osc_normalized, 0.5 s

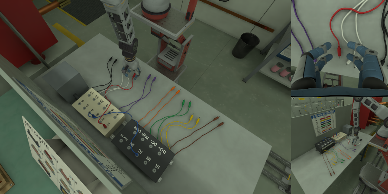R 477 82 48, 1 1 -100, 30 -96 0, 40, tips 18 -28 147, 18 28 146, -18 28 147, -18 -28 147. Base. Camera 862 500 830, -36 -28 -89, -64 77 1

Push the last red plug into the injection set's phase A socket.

[-0.007, 0.021, -0.064, 0.000, 0.000, 0.000, 0.50, 0.000, 0.031, -0.003, 0.000, -0.031, -0.004, 0.000, -0.033, 0.002, 0.000, 0.033, 0.001, 0.000, 0.000, 0.000]
